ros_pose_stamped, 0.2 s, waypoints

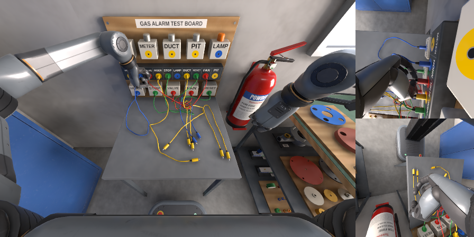R 406 -307 955, 63 -29 -72, -44 63 -64, 6, tips 17 30 108, 25 63 109, 6 44 75, -13 40 67. L 671 148 942, 57 -61 -54, 37 -40 84, 0, tips 15 -39 107, 24 -53 109, 6 -45 64, -14 -42 57. Base. Head 0 50. Camera 126 0 1281, 65 0 -76, 0 -100 0
right_pose: {position: {x: 0.4057, y: -0.3070, z: 0.9552}, orientation: {x: -0.335, y: 0.865, z: -0.270, w: 0.259}}
right_gripper: {position: 0.0064}
right_thumb: {thumb_x: 0.0172, thumb_y: 0.0303, thumb_z: 0.1077}
right_index: {index_x: 0.0254, index_y: 0.0625, index_z: 0.1092}
right_middle: {middle_x: 0.0056, middle_y: 0.0440, middle_z: 0.0748}
right_ring: {ring_x: -0.0131, ring_y: 0.0400, ring_z: 0.0668}
left_pose: {position: {x: 0.6708, y: 0.1483, z: 0.9419}, orientation: {x: 0.818, y: 0.321, z: 0.175, w: 0.444}}
left_gripper: {position: 0.0000}
left_thumb: {thumb_x: 0.0145, thumb_y: -0.0395, thumb_z: 0.1075}
left_index: {index_x: 0.0245, index_y: -0.0529, index_z: 0.1092}
left_middle: {middle_x: 0.0056, middle_y: -0.0448, middle_z: 0.0643}
left_ring: {ring_x: -0.0135, ring_y: -0.0424, ring_z: 0.0572}
base: {forward: 0.0000, left: 0.0000, turn_left: 0.000}
head: {pan: -0.001, tilt: 0.869}

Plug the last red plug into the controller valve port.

right_pose: {position: {x: 0.4070, y: -0.3071, z: 0.9546}, orientation: {x: -0.335, y: 0.865, z: -0.270, w: 0.258}}
right_thumb: {thumb_x: 0.0172, thumb_y: 0.0304, thumb_z: 0.1078}
right_index: {index_x: 0.0254, index_y: 0.0632, index_z: 0.1086}
right_middle: {middle_x: 0.0056, middle_y: 0.0438, middle_z: 0.0745}
right_ring: {ring_x: -0.0132, ring_y: 0.0400, ring_z: 0.0665}
left_pose: {position: {x: 0.6709, y: 0.1487, z: 0.9427}, orientation: {x: 0.818, y: 0.318, z: 0.175, w: 0.446}}
left_thumb: {thumb_x: 0.0195, thumb_y: -0.0528, thumb_z: 0.0998}
left_index: {index_x: 0.0235, index_y: -0.0372, index_z: 0.0992}
left_middle: {middle_x: 0.0056, middle_y: -0.0448, middle_z: 0.0645}
left_ring: {ring_x: -0.0135, ring_y: -0.0424, ring_z: 0.0570}
base: {forward: 0.0002, left: 0.0000, turn_left: -0.001}
